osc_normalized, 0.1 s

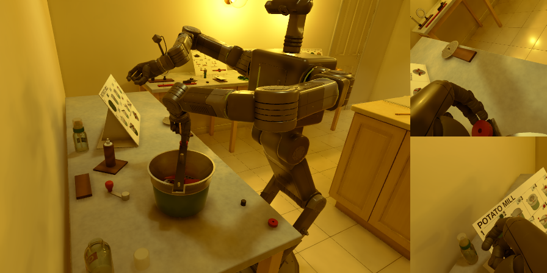R 525 -296 333, 74 20 -64, 26 -97 0, 27, tips 16 17 106, 16 76 107, 6 44 74, -10 40 66, -22 39 60. L 397 -41 171, -1 0 -100, 45 89 0, 25, tips 15 -27 125, 24 -67 125, 7 -68 126, -10 -40 66, -21 -39 59. Base. Camera 722 721 584, -43 -80 -43, -89 45 5

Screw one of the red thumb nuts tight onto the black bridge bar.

[0.002, -0.003, -0.002, 0.000, 0.000, 0.000, 0.43, 0.000, 0.000, 0.000, 0.000, 0.000, 0.000, 0.000, 0.000, 0.000, 0.000, 0.000, 0.000, 0.000, 0.000, 0.000, 0.002, -0.008, -0.002, -0.005, -0.007, -0.011, 0.80, -0.001, 0.024, -0.005, 0.000, 0.016, 0.000, 0.006, -0.001, 0.001, 0.000, 0.000, 0.000, 0.000, 0.000, 0.000, 0.000, 0.000, 0.000]
